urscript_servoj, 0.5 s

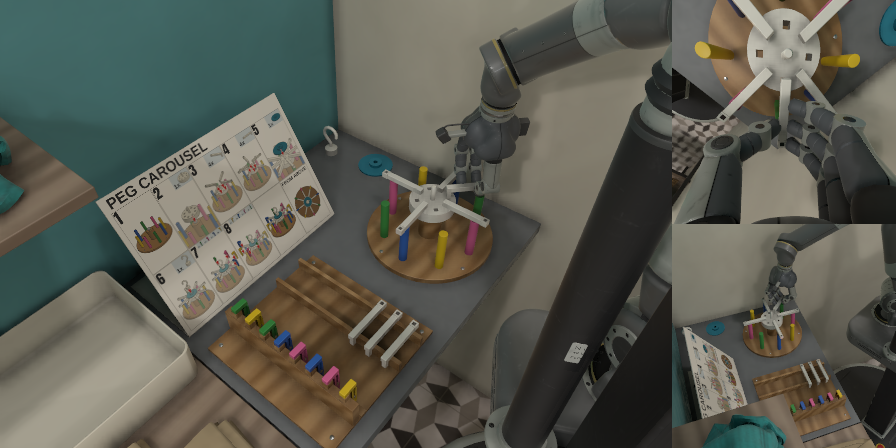R joints -31 10 1 119 -16 52 1, 461 235 137, 10 3 -99, 94 32 11, 6, tips 0 -16 175, 30 13 177, 0 13 177, -30 13 178. Torso joints 679. Base. Camera -388 292 847, 68 20 -71, 24 -97 -4
servoj([-0.5355, 0.1745, 0.0134, 2.0807, -0.2840, 0.9124, 0.0102])
rq_move(246)
set_thumb([0.000, -0.016, 0.175])
set_index([0.030, 0.013, 0.177])
set_middle([0.000, 0.013, 0.177])
set_ring([-0.030, 0.013, 0.178])
set_torso([0.679])
set_base([0.000, 0.000, 0.0000])

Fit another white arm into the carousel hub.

servoj([-0.5334, 0.1916, 0.0150, 2.0964, -0.2714, 0.8692, 0.0192])
rq_move(255)
set_thumb([0.000, 0.013, 0.159])
set_index([0.030, -0.002, 0.171])
set_middle([0.000, -0.003, 0.171])
set_ring([-0.030, -0.003, 0.171])
set_base([0.000, 0.000, 0.0006])
